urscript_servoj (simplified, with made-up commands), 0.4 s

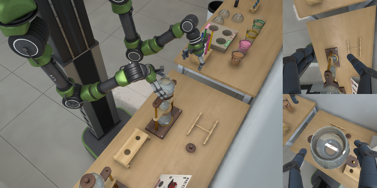R joints -46 1 120 -142 85 -90, 381 178 364, 44 39 -81, 67 -74 0, 124, tips 0 -71 146, 12 70 147, -12 70 147. L joints 34 0 132 21 -103 148, 396 404 368, -9 5 -99, 99 -13 -9, 90, tips 0 54 146, 12 -53 147, -12 -53 146. Torso joints 749. Base. Camera 854 -381 1286, -45 39 -80, 71 70 -6
right: servoj([-0.8011, 0.0246, 2.1014, -2.4829, 1.4796, -1.5785])
right: rq_move(5)
right: set_thumb([0.000, -0.071, 0.146])
right: set_index([0.012, 0.070, 0.147])
right: set_middle([-0.012, 0.070, 0.147])
left: servoj([0.5975, 0.0046, 2.3046, 0.3714, -1.7937, 2.5775])
left: rq_move(73)
left: set_thumb([0.000, 0.054, 0.146])
left: set_index([0.012, -0.053, 0.147])
left: set_middle([-0.012, -0.053, 0.146])
set_torso([0.749])
set_base([0.000, 0.000, 0.0000])

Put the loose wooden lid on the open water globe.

right: servoj([-0.7694, -0.0047, 2.3192, -2.4716, 1.6372, -1.4501])
right: rq_move(10)
right: set_thumb([0.000, -0.067, 0.146])
right: set_index([0.012, 0.066, 0.147])
right: set_middle([-0.012, 0.067, 0.147])
left: rq_move(74)
left: set_middle([-0.012, -0.052, 0.147])
set_base([0.000, 0.000, -0.0003])
